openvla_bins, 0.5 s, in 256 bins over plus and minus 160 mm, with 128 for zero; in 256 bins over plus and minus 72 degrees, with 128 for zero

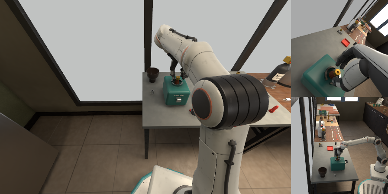R 217 -134 741, 1 70 72, 97 -18 16, 42, tips 21 35 176, 34 98 178, 9 98 178, -14 57 94, -31 56 85. Base. Camera 633, 0 -70 -72

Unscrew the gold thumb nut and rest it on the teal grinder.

128 128 128 128 128 128 37 128 137 128 128 119 128 128 119 128 128 128 128 128 128 128 128 128 128
